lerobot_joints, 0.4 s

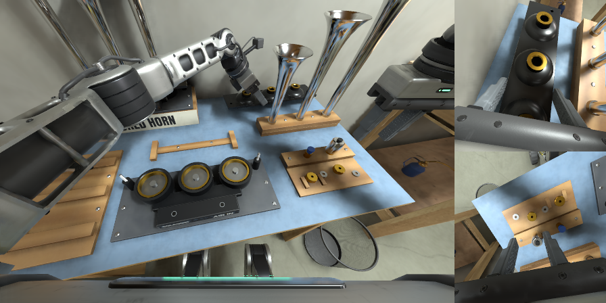R joints 125 73 -106 124 -72 99 -129, 334 -295 129, 0 0 -100, 0 100 0, 44. L joints 84 -5 -78 34 -78 61 -43, 616 -113 44, 16 -61 -78, -97 -26 0, 79. Torso joints 286. Base. Head 0 52. Camera 116 0 345, 62 0 -78, 0 -100 0
{"right_j1.pos": 125.2, "right_j2.pos": 73.4, "right_j3.pos": -106.4, "right_j4.pos": 124.0, "right_j5.pos": -72.3, "right_j6.pos": 98.8, "right_j7.pos": -129.4, "right_grip.pos": 40, "left_j1.pos": 83.6, "left_j2.pos": -4.9, "left_j3.pos": -78.5, "left_j4.pos": 34.2, "left_j5.pos": -77.8, "left_j6.pos": 60.9, "left_j7.pos": -43.4, "left_grip.pos": 72, "t1.pos": 286.5, "forward.pos": 0.0, "left.pos": 0.0, "turn_left.pos": 0.0, "pan.pos": 0.0, "tilt.pos": 51.6}

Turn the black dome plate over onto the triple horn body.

{"right_j1.pos": 125.2, "right_j2.pos": 73.4, "right_j3.pos": -106.4, "right_j4.pos": 124.2, "right_j5.pos": -72.3, "right_j6.pos": 98.8, "right_j7.pos": -129.3, "right_grip.pos": 40, "left_j1.pos": 84.1, "left_j2.pos": -2.0, "left_j3.pos": -78.6, "left_j4.pos": 39.5, "left_j5.pos": -78.2, "left_j6.pos": 60.3, "left_j7.pos": -40.2, "left_grip.pos": 63, "t1.pos": 286.7, "forward.pos": 0.0, "left.pos": 0.0, "turn_left.pos": 0.0, "pan.pos": 0.0, "tilt.pos": 51.5}
